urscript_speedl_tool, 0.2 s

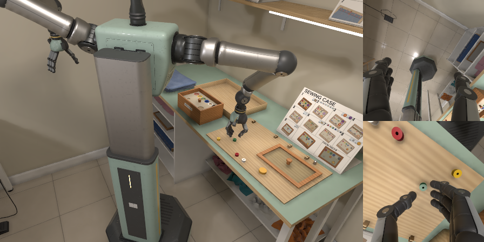R 324 857 1146, -1 100 1, -92 -1 39, 29, tips 0 -24 145, 23 22 146, 0 22 147, -23 22 146. L -640 547 1339, 0 100 1, 65 -1 76, 126, tips 0 76 145, 23 -74 147, 0 -74 147, -23 -74 147. Base. Camera 917, 1 56 83, 100 -2 0

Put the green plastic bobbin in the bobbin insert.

speedl(in_tool([-0.003, -0.002, 0.082, 0.02, -0.01, 0.00]), a=5) # right
rq_move(197) # right
set_thumb([0.000, 0.000, 0.000]) # right
set_index([0.000, 0.000, 0.000]) # right
set_middle([0.000, 0.000, 0.000]) # right
set_ring([0.000, 0.000, 0.000]) # right
speedl(in_tool([0.000, 0.000, 0.000, 0.00, 0.00, 0.00]), a=5) # left
rq_move(0) # left
set_thumb([0.000, 0.000, 0.000]) # left
set_index([0.000, 0.000, 0.000]) # left
set_middle([0.000, 0.000, 0.000]) # left
set_ring([0.000, 0.000, 0.000]) # left
set_base([0.000, 0.000, 0.00])
